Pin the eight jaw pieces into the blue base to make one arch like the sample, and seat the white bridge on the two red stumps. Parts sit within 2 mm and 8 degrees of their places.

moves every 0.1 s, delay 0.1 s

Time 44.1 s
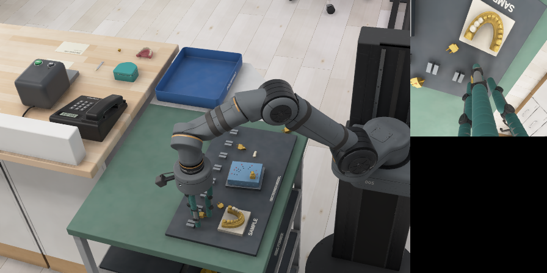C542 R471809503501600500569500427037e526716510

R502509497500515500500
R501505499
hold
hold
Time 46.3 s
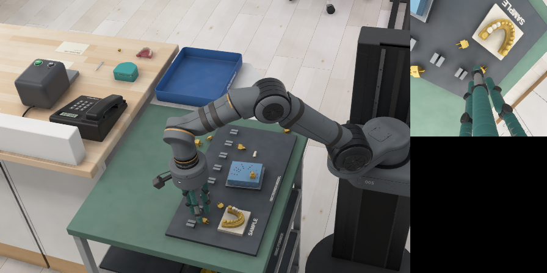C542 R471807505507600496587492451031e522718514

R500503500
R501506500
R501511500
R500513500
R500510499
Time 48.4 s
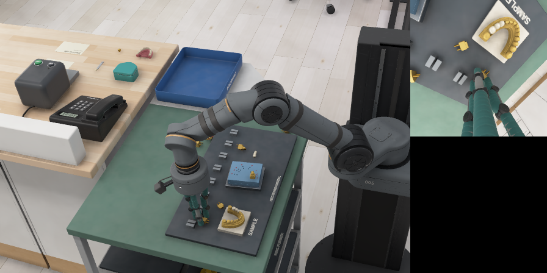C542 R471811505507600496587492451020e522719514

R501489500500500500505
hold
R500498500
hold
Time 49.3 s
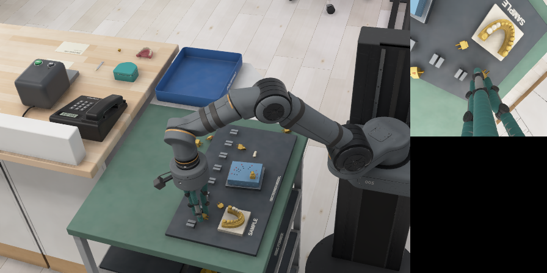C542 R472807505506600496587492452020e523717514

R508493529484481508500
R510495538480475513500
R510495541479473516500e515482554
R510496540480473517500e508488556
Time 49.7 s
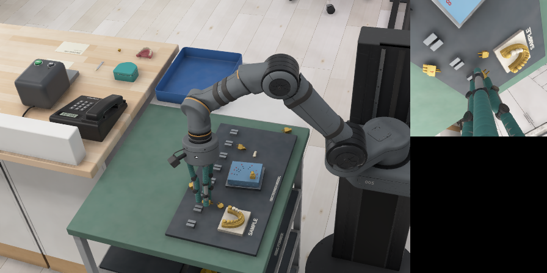C542 R475805519495596472598500482020e530710527

R510497539481474519500
R510497539482476522500
R510497539483477525500
R510497540483477527500
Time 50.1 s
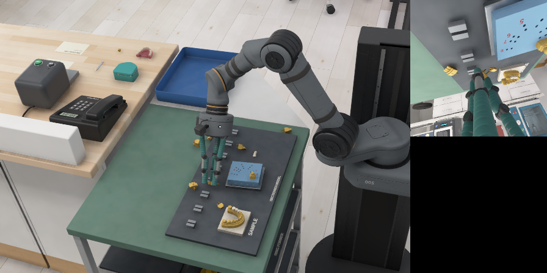C542 R480803536482581444593532516020e533707551

R510497541484479529500
R510497540485481531500
R510498539486484533500
R510499539487486535500
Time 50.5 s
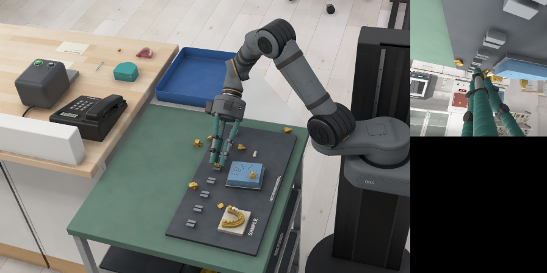C542 R484802554471554421561574528020e532715580

R510499539488488536500
R510500538489491536500
R507505525492495525500
R503509510497498511500
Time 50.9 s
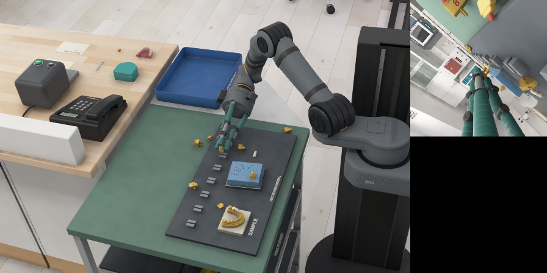C542 R489802571463522410511597519020e534734608

R500507500500499503500
R500503498
hold
R500500500
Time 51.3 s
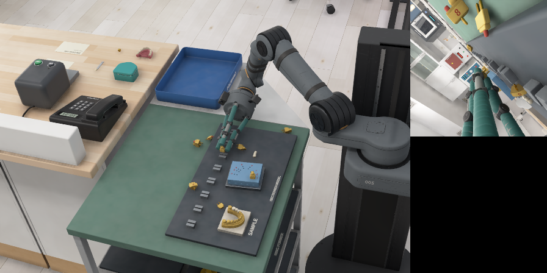C542 R489804572463519409506598518020e534740613

hold
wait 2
R500501500
R500502500500501500500
R500503500
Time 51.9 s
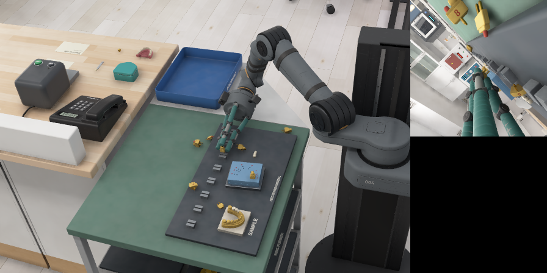C542 R489804572463519409506598518020e534740613

R500504500
R500504500
R500504500
R500504501
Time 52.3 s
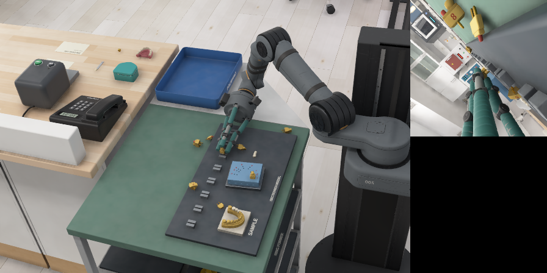C542 R489806572463519409506598518020e534741613

R500504501
R500504500
R500504500
R500504500
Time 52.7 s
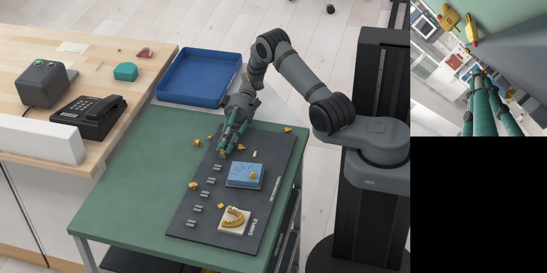C542 R489808572463519409506598518020e533743614

hold
hold
hold
R500500500500500500510
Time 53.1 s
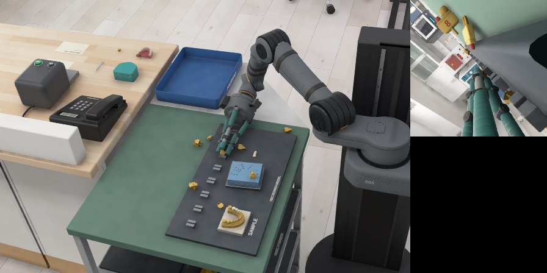C542 R489808572462519409506598518020e533743614

R500500500500500500507
R500500500
hold
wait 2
R500498500
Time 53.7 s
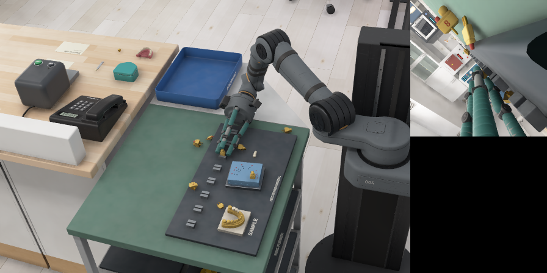C542 R489809572462519409506598518027e533743614

R500491500
R500486500502501497500
R501484501508502489500
R501486501513504481500
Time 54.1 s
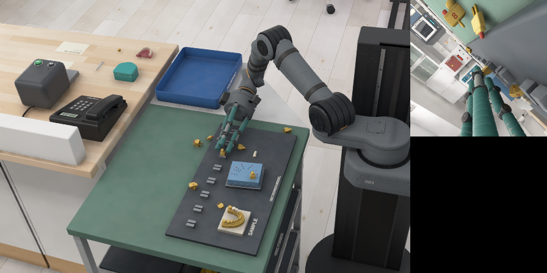C542 R489804572462523410510597521027e534739613

R501491501517506475500
R500496501519509473500
R500499500520511473500
R500500500521513474500
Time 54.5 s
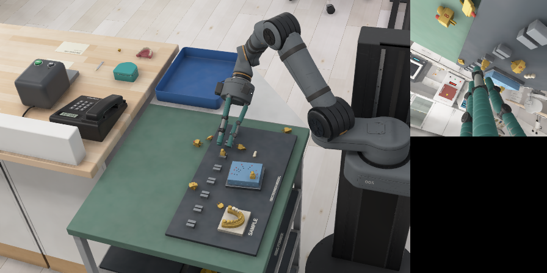C542 R490801572468558425548578540027e538719596

R500500500522515475500
R500500500523516477500
R500501500524518479500
R499501500524519482500
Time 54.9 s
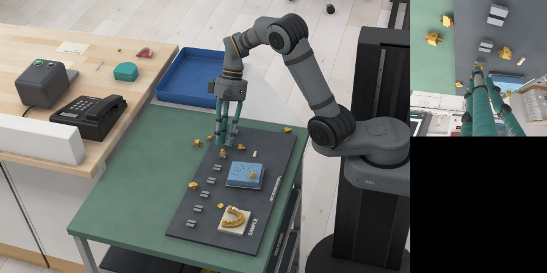C542 R490801573482588456581539545027e539707572

R499501500525519483500
R499502499524518486500
R499503499519514491500
R500503500512509494500
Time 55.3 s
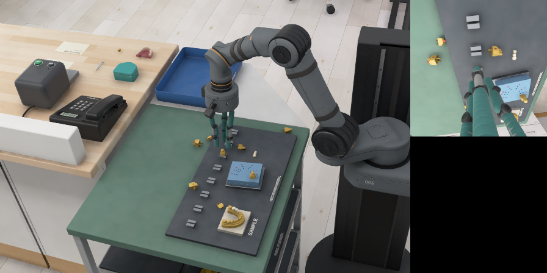C542 R489801572496600492596506527027e539704552

R500503501506505497500
hold
R501500500
hold
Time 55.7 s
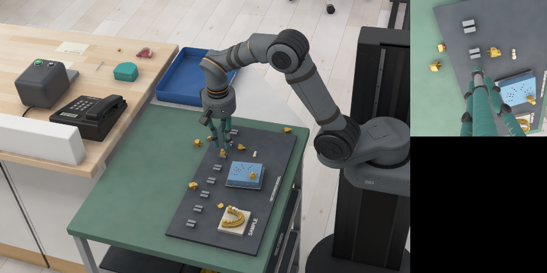C542 R489802573500600501598500521027e537705547

R501502500
R500506499
R500510499500501500500
R500515499
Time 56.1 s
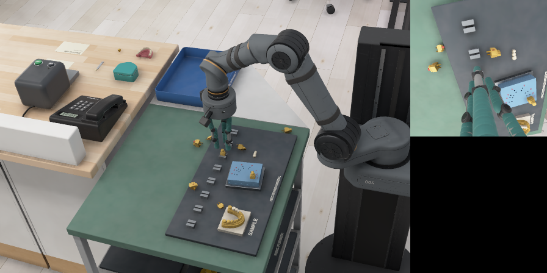C542 R489804572500600500598500521027e537705547

R500516500
R500511500
R500505500
hold
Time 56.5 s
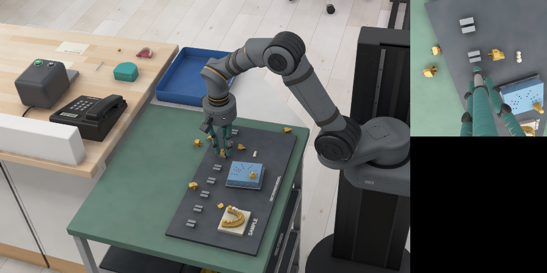C542 R489809572500600500598500520027e535706548

hold
R500500500500500500491
hold
hold
hold
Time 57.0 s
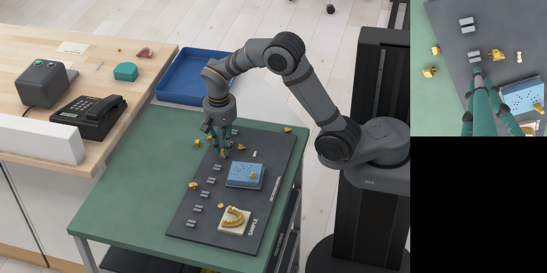C542 R489810572500600500598500520021e535707548

hold
R500500500500500500497
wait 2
R500492500500500500493
R500484500
R503475497500499500500
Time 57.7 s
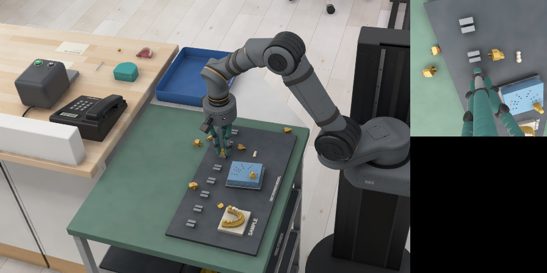C542 R489808572500600500598500520020e535706548

R507470492499497500500
R517477479498492500500
R526490468498488499500
R531498461498486500500
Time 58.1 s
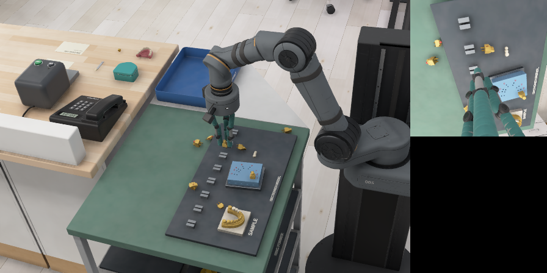C542 R493797568499600499597501526019e543702544

R532501460497485500500
R531504462497485500500
R527506467497487499500
R517508479498493499500
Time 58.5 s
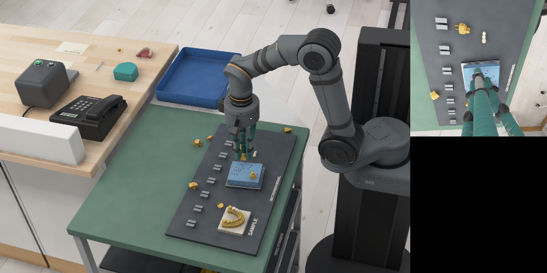C542 R506797551498600496588504547019e556697532

R506508492499497499500
R501505499
hold
hold
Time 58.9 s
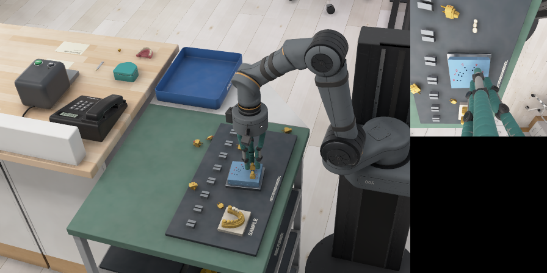C542 R511800545500600494585503553019e558696530

hold
hold
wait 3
R499501498
R499501496500500501500
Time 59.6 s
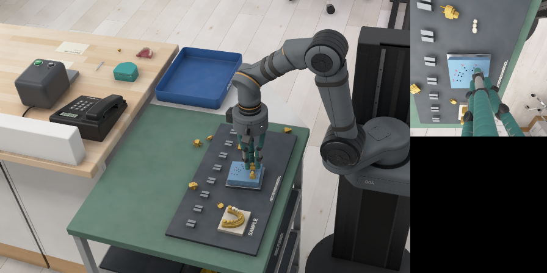C542 R511800545499600494585504553019e558696530

R500501496
R501501497
R500502499
R500502500
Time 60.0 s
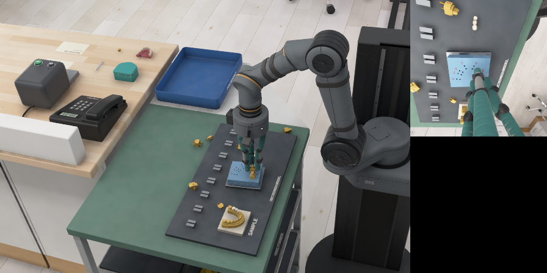C542 R511801544499600494585504553019e559696529

R500502500
R500503500
R500503500
R500504499501500500500
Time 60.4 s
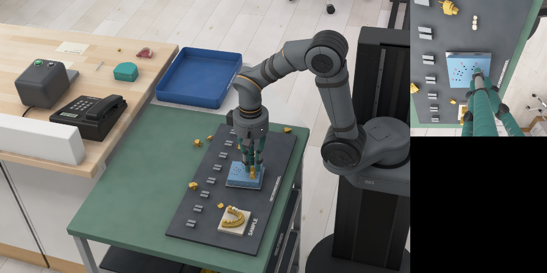C542 R511802544499600494585504553019e558697529

R500504499503500500500
R500504499504500500500
R500504499504500500500
R500503499
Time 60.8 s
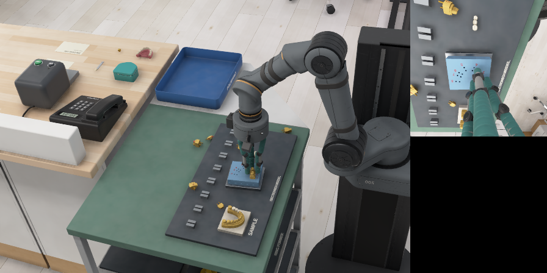C542 R511804543499600498585502553019e557697528

hold
hold
R500500500500500500510
R500500500500500500506
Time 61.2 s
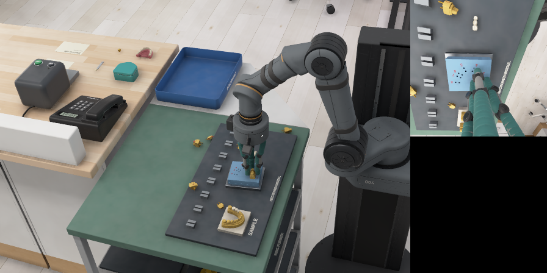C542 R511804543499600500585501553019e557697527

hold
hold
R500499500
R500491500
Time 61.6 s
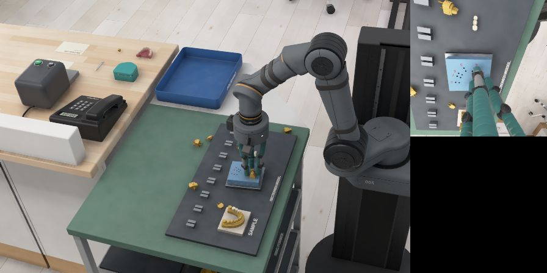C542 R511804543499600500585501553026e557697527

R501481501500502500500
R505475509499509501500
R510475519498518501500
R517488532496531502500
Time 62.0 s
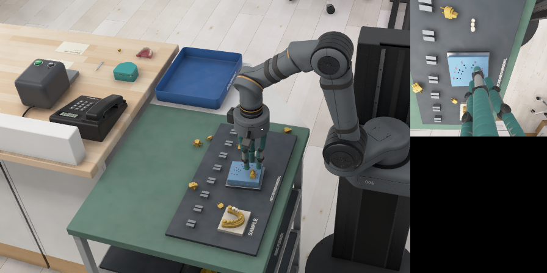C542 R512797544498600499588502548026e562696527

R522504542495541502507
R525511545494544501500
R525511545494544501500
R525511544493544500500
